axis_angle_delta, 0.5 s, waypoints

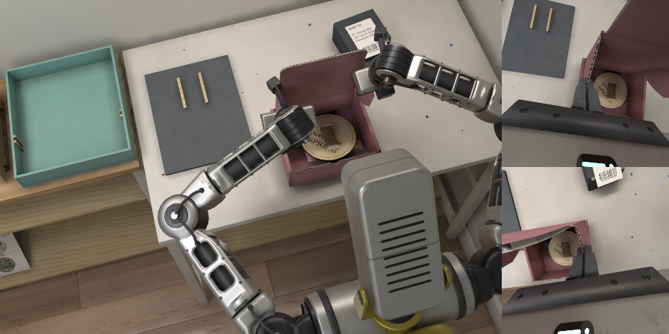R 535 -152 218, 35 -1 -94, 2 -100 2, 2. L 528 60 204, 57 -5 -82, -10 -100 -1, 2. Base. Camera -169 256 1446, 43 -7 -90, -28 -96 -6

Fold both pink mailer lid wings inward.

right position: -2.9 0.8 -2.5; rotation: 0.13 -0.89 -0.44 15.5; gripper: 0.0
left position: -2.8 -0.7 -2.5; rotation: -0.18 -0.86 0.47 15.4; gripper: 0.0
base: 0.1 0.0 0.0
